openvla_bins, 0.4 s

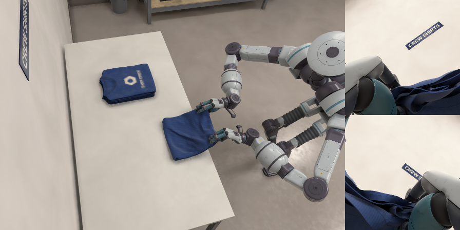R 170 -21 1759, -90 41 13, -29 -35 -89, 4, tips 22 48 152, 31 72 154, 6 73 154. L 232 152 1643, -90 41 13, 33 48 81, 0, tips 22 -50 151, 29 -72 154, 6 -69 153. Base. Camera 1509, 6 -57 -82

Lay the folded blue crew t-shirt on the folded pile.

121 116 107 134 147 116 0 128 128 128 128 128 128 128 128 128 121 116 107 134 147 116 0 128 128 128 128 128 128 128 128 128 128 128 128
